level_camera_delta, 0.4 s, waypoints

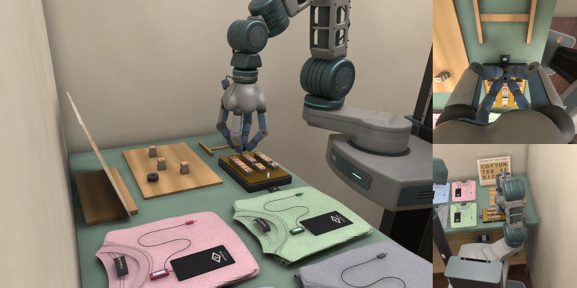R 70 298 744, 0 100 0, 94 0 -34, 20, tips 0 -19 156, 20 0 156, 0 21 156, -20 0 156. Base. Camera 353, 1 37 93, 100 -2 0

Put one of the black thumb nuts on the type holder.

R500504500500500500485t500508496i487501494m500485493r510501495 B500500500
